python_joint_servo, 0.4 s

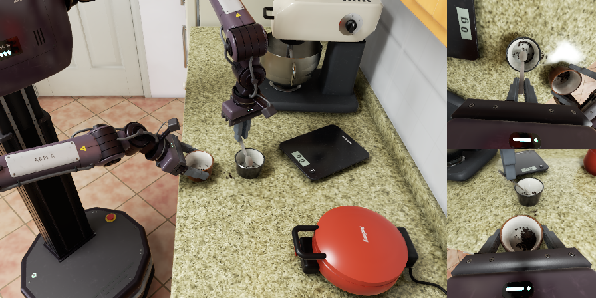R joints 51 10 -93 87 -12 -34 -115, 453 226 35, 43 66 -62, 84 -54 0, 83. L joints 100 51 -117 85 -75 9 -74, 508 339 95, -6 2 -100, -31 -95 0, 11. Torso joints 831. Camera 962 -299 762, -46 57 -68, 77 64 2
right.servo_j([0.891, 0.175, -1.617, 1.519, -0.205, -0.586, -2.000])
right.gripper.move(0.083)
left.servo_j([1.749, 0.889, -2.047, 1.491, -1.301, 0.149, -1.293])
left.gripper.move(0.011)
torso.move(0.831)

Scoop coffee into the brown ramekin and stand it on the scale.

right.servo_j([0.891, 0.175, -1.616, 1.525, -0.206, -0.591, -2.000])
right.gripper.move(0.070)
left.servo_j([1.725, 0.897, -2.070, 1.494, -1.214, 0.124, -1.288])
left.gripper.move(0.000)
torso.move(0.830)
